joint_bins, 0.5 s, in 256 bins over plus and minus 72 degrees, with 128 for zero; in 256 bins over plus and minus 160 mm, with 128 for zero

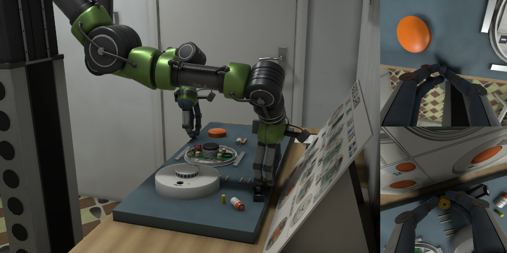R joints -2 35 50 36 -79 98, 667 -145 46, -4 -7 -100, -18 -98 8, 15, tips 0 -17 145, 12 12 145, -12 19 147. L joints -7 -14 114 33 -91 99, 382 136 51, 6 10 -99, 0 -99 -10, 1, tips 0 9 145, 12 -14 147, -12 -5 145. Torso joints 761. Base. Camera 798 -1022 431, -33 90 -28, 94 33 -3

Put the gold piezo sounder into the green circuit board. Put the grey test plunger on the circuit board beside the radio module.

125 123 139 128 121 131 1 128 128 128 128 128 128 128 128 128 128 128 128 128 128 128 0 128 128 128 128 129 128 128 128 128 128 128 128 128
